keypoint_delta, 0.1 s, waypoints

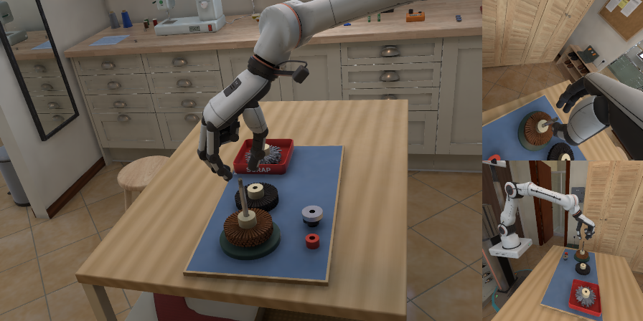R -74 486 836, 0 100 1, -97 0 -23, 35, tips 22 40 176, 34 96 178, 9 96 177, -14 57 93, -30 56 84. Camera 1558, -7 49 87, 99 14 0

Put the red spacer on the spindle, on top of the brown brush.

R548495491505500502496500499t500497501i500499500m500499500r500500500l500500499
